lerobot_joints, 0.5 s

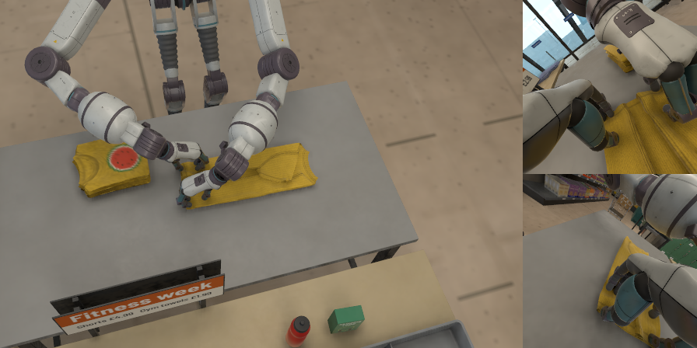R joints 80 48 -67 94 98 -63 -57, 684 -151 23, 1 3 -100, 0 100 3, 37, tips 21 29 153, 30 87 154, 6 87 154. L joints 84 5 -56 56 77 -71 -54, 819 -155 24, 0 0 -100, 0 100 0, 36, tips 21 -30 154, 30 -85 155, 6 -86 155. Torso joints 460. Base. Camera 1715 -312 1795, -46 20 -87, 27 96 7
{"right_j1.pos": 79.8, "right_j2.pos": 47.9, "right_j3.pos": -66.9, "right_j4.pos": 94.1, "right_j5.pos": 98.4, "right_j6.pos": -62.6, "right_j7.pos": -56.8, "right_grip.pos": 31, "right_thumb_x.pos": 21.0, "right_thumb_y.pos": 29.4, "right_thumb_z.pos": 153.1, "right_index_x.pos": 30.0, "right_index_y.pos": 86.8, "right_index_z.pos": 154.3, "right_middle_x.pos": 6.0, "right_middle_y.pos": 86.7, "right_middle_z.pos": 154.1, "left_j1.pos": 84.1, "left_j2.pos": 5.1, "left_j3.pos": -56.1, "left_j4.pos": 56.4, "left_j5.pos": 76.9, "left_j6.pos": -71.5, "left_j7.pos": -53.7, "left_grip.pos": 30, "left_thumb_x.pos": 21.2, "left_thumb_y.pos": -29.6, "left_thumb_z.pos": 153.7, "left_index_x.pos": 29.8, "left_index_y.pos": -85.0, "left_index_z.pos": 155.2, "left_middle_x.pos": 6.0, "left_middle_y.pos": -86.0, "left_middle_z.pos": 154.5, "t1.pos": 460.1, "forward.pos": 0.0, "left.pos": 0.0, "turn_left.pos": 0.0}

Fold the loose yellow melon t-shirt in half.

{"right_j1.pos": 79.7, "right_j2.pos": 46.9, "right_j3.pos": -67.2, "right_j4.pos": 93.6, "right_j5.pos": 97.9, "right_j6.pos": -62.6, "right_j7.pos": -56.2, "right_grip.pos": 19, "right_thumb_x.pos": 21.4, "right_thumb_y.pos": 36.1, "right_thumb_z.pos": 153.3, "right_index_x.pos": 30.0, "right_index_y.pos": 79.4, "right_index_z.pos": 154.2, "right_middle_x.pos": 6.0, "right_middle_y.pos": 80.1, "right_middle_z.pos": 154.7, "left_j1.pos": 83.9, "left_j2.pos": 5.8, "left_j3.pos": -56.0, "left_j4.pos": 56.7, "left_j5.pos": 76.9, "left_j6.pos": -71.8, "left_j7.pos": -54.1, "left_grip.pos": 14, "left_thumb_x.pos": 21.3, "left_thumb_y.pos": -38.1, "left_thumb_z.pos": 153.1, "left_index_x.pos": 29.7, "left_index_y.pos": -73.2, "left_index_z.pos": 154.8, "left_middle_x.pos": 6.0, "left_middle_y.pos": -76.4, "left_middle_z.pos": 154.4, "t1.pos": 459.6, "forward.pos": 0.0, "left.pos": 0.0, "turn_left.pos": 0.0}
